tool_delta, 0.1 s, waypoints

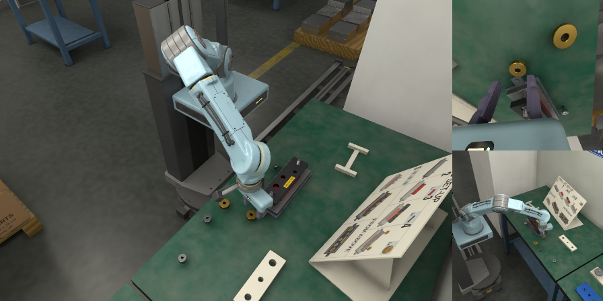R 47 756 521, 1 100 1, -59 0 81, 45. Base. Camera 1630, -2 72 70, 100 2 0

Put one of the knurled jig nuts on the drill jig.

R501499520 B500500500
